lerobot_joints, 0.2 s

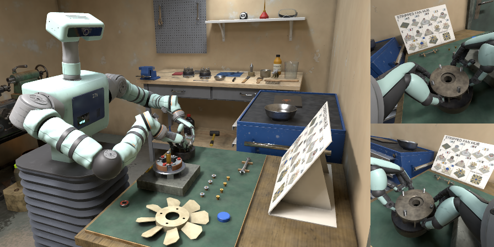R joints 68 15 -69 108 48 -91 134, 406 166 73, -3 53 -85, 100 7 1, 28, tips 12 11 104, 12 67 106, 5 37 62. L joints 4 65 -7 135 69 -64 80, 401 236 71, 4 -53 -85, -100 -8 0, 28, tips 11 -11 104, 12 -67 105, 5 -37 63. Torso joints 245. Base. Camera 885 -912 583, -37 87 -32, 93 37 -4
{"right_j1.pos": 67.9, "right_j2.pos": 15.2, "right_j3.pos": -68.9, "right_j4.pos": 107.5, "right_j5.pos": 48.4, "right_j6.pos": -90.6, "right_j7.pos": 134.1, "right_grip.pos": 35, "right_thumb_x.pos": 11.7, "right_thumb_y.pos": 11.1, "right_thumb_z.pos": 104.2, "right_index_x.pos": 12.3, "right_index_y.pos": 67.4, "right_index_z.pos": 105.8, "right_middle_x.pos": 5.3, "right_middle_y.pos": 36.5, "right_middle_z.pos": 62.1, "left_j1.pos": 3.7, "left_j2.pos": 65.0, "left_j3.pos": -7.1, "left_j4.pos": 135.2, "left_j5.pos": 69.3, "left_j6.pos": -63.9, "left_j7.pos": 80.3, "left_grip.pos": 35, "left_thumb_x.pos": 11.4, "left_thumb_y.pos": -11.3, "left_thumb_z.pos": 104.3, "left_index_x.pos": 12.3, "left_index_y.pos": -67.3, "left_index_z.pos": 105.5, "left_middle_x.pos": 5.1, "left_middle_y.pos": -36.6, "left_middle_z.pos": 62.7, "t1.pos": 245.5, "forward.pos": 0.0, "left.pos": 0.0, "turn_left.pos": 0.0}

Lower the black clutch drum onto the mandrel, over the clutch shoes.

{"right_j1.pos": 70.0, "right_j2.pos": 16.3, "right_j3.pos": -66.0, "right_j4.pos": 110.4, "right_j5.pos": 53.4, "right_j6.pos": -94.7, "right_j7.pos": 135.0, "right_grip.pos": 33, "right_thumb_x.pos": 14.5, "right_thumb_y.pos": 12.2, "right_thumb_z.pos": 105.2, "right_index_x.pos": 13.2, "right_index_y.pos": 65.8, "right_index_z.pos": 105.8, "right_middle_x.pos": 5.3, "right_middle_y.pos": 36.6, "right_middle_z.pos": 62.2, "left_j1.pos": 7.2, "left_j2.pos": 68.4, "left_j3.pos": -5.9, "left_j4.pos": 137.3, "left_j5.pos": 73.7, "left_j6.pos": -66.6, "left_j7.pos": 84.6, "left_grip.pos": 33, "left_thumb_x.pos": 12.9, "left_thumb_y.pos": -12.7, "left_thumb_z.pos": 104.5, "left_index_x.pos": 12.6, "left_index_y.pos": -66.4, "left_index_z.pos": 105.8, "left_middle_x.pos": 4.6, "left_middle_y.pos": -36.6, "left_middle_z.pos": 62.3, "t1.pos": 245.3, "forward.pos": 0.0, "left.pos": 0.0, "turn_left.pos": 0.0}
